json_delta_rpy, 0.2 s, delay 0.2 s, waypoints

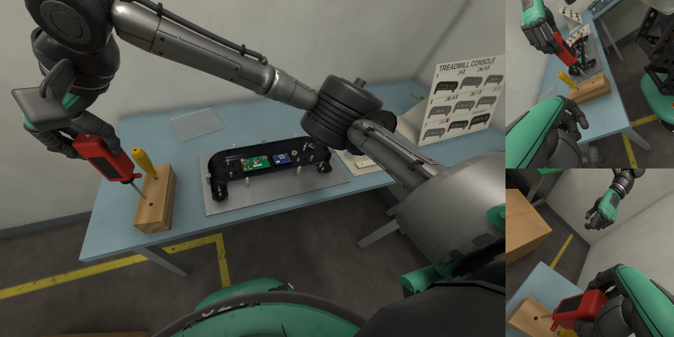R 396 177 281, 18 -1 -98, 9 100 1, 36, tips 16 21 124, 21 72 125, 5 72 126, -13 69 122, -28 68 109. L 342 460 222, -1 0 -100, -26 97 0, 16, tips 17 -25 107, 17 -68 108, 6 -43 74, -10 -41 66, -21 -39 59. Base. Head -15 47. Camera 117 -20 515, 59 -18 -79, -25 -97 2

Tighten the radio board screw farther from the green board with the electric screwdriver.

{"right": {"position": {"x": -0.1, "y": 0.0, "z": 4.3}, "rotation": {"roll": -0.1, "pitch": 0.6, "yaw": -0.4}, "grip": 0.22, "thumb": {"thumb_x": 1.0, "thumb_y": 41.0, "thumb_z": -17.0}, "index": {"index_x": -1.3, "index_y": -23.8, "index_z": -7.4}, "middle": {"middle_x": 0.3, "middle_y": -13.5, "middle_z": -4.4}, "ring": {"ring_x": 0.6, "ring_y": -5.8, "ring_z": -1.6}, "little": {"little_x": 0.1, "little_y": -0.2, "little_z": 0.0}}, "left": {"position": {"x": -0.2, "y": -0.3, "z": 0.2}, "rotation": {"roll": 0.1, "pitch": 0.1, "yaw": 0.0}, "grip": 0.17, "thumb": {"thumb_x": 0.0, "thumb_y": -0.1, "thumb_z": 0.0}, "index": {"index_x": -0.2, "index_y": -0.2, "index_z": 0.9}, "middle": {"middle_x": 0.0, "middle_y": 0.0, "middle_z": 0.1}, "ring": {"ring_x": 0.0, "ring_y": -0.1, "ring_z": 0.1}, "little": {"little_x": 0.3, "little_y": 0.1, "little_z": -0.1}}, "head": {"pan": 0.3, "tilt": 0.0}}
